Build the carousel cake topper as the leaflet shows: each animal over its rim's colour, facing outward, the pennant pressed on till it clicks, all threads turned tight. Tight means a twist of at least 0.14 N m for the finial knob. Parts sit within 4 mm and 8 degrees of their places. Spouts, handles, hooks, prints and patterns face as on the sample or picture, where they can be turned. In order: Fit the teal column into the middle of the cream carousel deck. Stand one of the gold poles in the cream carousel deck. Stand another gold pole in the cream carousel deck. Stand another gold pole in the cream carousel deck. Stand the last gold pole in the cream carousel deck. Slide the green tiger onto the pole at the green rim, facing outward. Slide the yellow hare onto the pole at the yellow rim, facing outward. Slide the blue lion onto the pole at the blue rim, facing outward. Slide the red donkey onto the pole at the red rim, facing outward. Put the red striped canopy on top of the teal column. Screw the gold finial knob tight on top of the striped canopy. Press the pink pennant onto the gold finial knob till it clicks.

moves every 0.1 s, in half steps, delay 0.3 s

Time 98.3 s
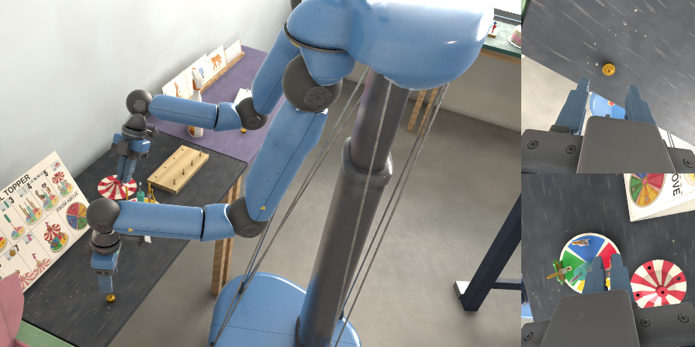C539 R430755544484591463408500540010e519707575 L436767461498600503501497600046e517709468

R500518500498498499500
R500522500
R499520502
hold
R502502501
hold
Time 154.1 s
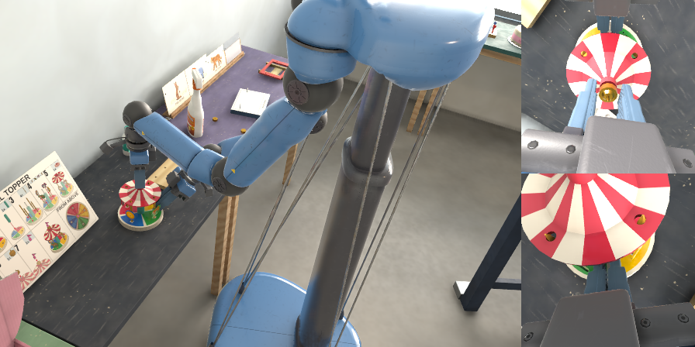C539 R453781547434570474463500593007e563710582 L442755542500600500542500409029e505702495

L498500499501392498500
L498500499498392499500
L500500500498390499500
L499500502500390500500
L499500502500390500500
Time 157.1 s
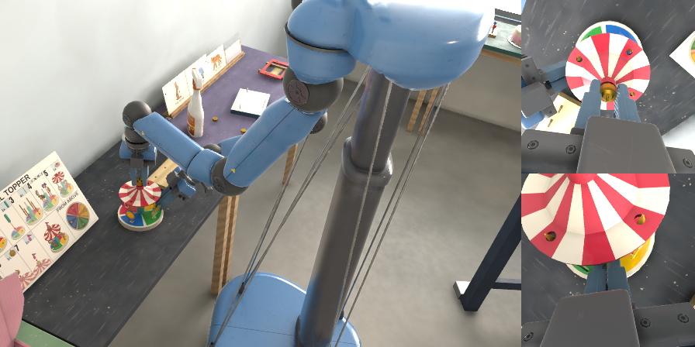C539 R453781547434570474463500593007e563710582 L442755542500600500401500517020e505702495

L498500499500610500500
L498500499500610500500
L498500499500608500500
L498500499500608500500
L498500499500610500500
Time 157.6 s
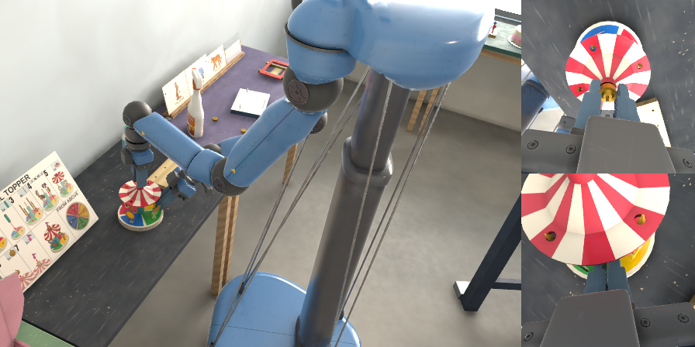C539 R453781547434570474463500593007e563710582 L442755542500600500465500594020e505702495

L497500501500610500500
L497500501500608500500
L497500501501608498500
L498500499501610498500
L497500501500610500500
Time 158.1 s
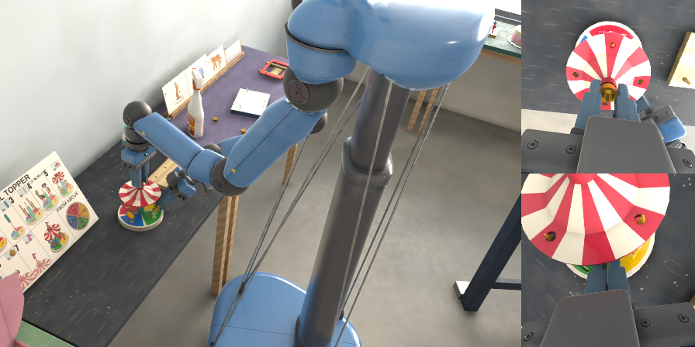C539 R453781547434570474463500593007e563710582 L442755542500600500563500578020e505702495

L497500501502610501500
L497500501502610501500
L498500499500608500500
L498500499500608500500
L498500499500610500500
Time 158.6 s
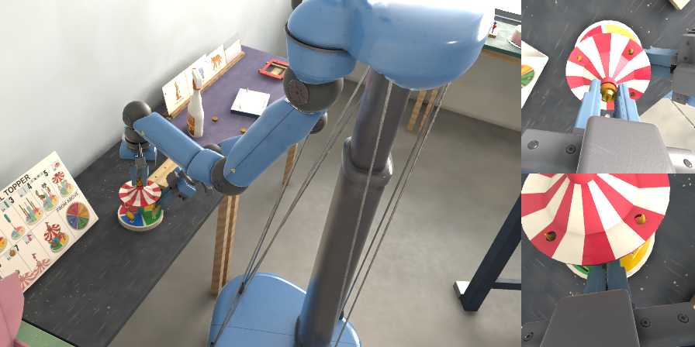C539 R453781547434570474463500593007e563710582 L442755542500600500599500484020e505702495

L498500499500610500500
L498500499500610500500
L498500499500610500510
L498500499500610500509
L498500499500600500500
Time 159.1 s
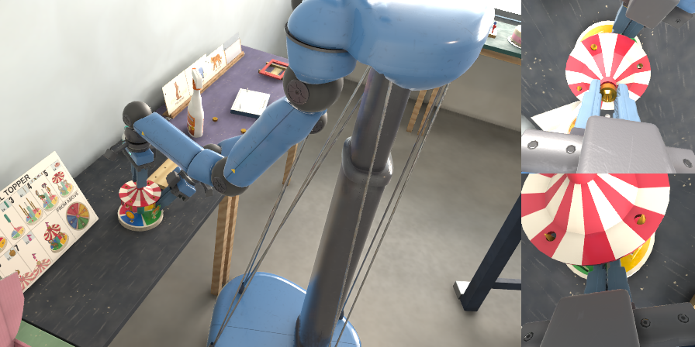C539 R453781547434570474463500593007e563710582 L442755542500600500537500407020e505702495

L500500500500562500500
L499500502500522500500
hold
hold
hold
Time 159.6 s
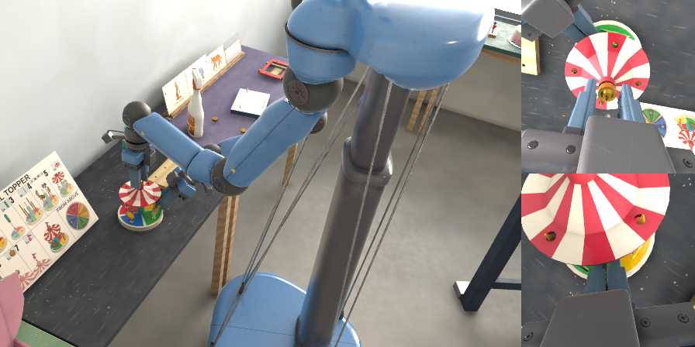C539 R453781547434570474463500593007e563710582 L442755542500600500459500409029e505702495

hold
L500500500500454500500
L500500500500408500500
L500502500500392500500
L500502500500390500500
L500500500500390500500
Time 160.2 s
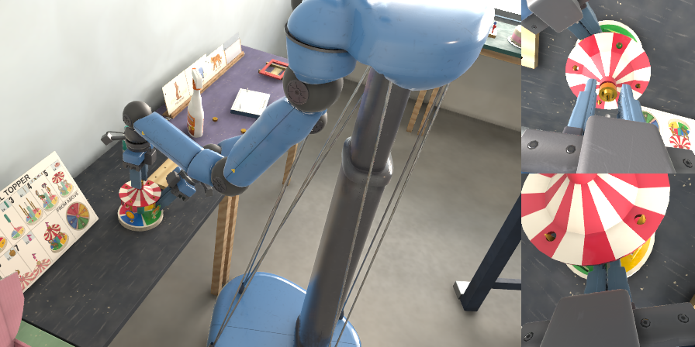C539 R453781547434570474463500593007e563710582 L442755542500600500492500400029e505702495

L498500499500392500500
L498500499500392500500
L500500500500390500500
L500500500500392500500
L500500500501392498500
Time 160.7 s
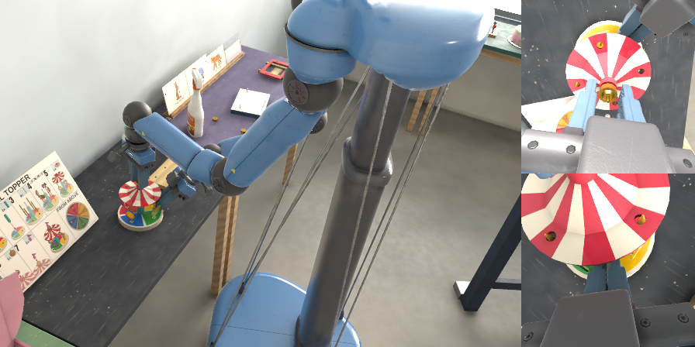C539 R453781547434570474463500593007e563710582 L442755542500600500582500442029e505702495

L498500499501390498500
L498500499500390500500
L499500502500390500500
L499500502500392500500
L500500500500392500500
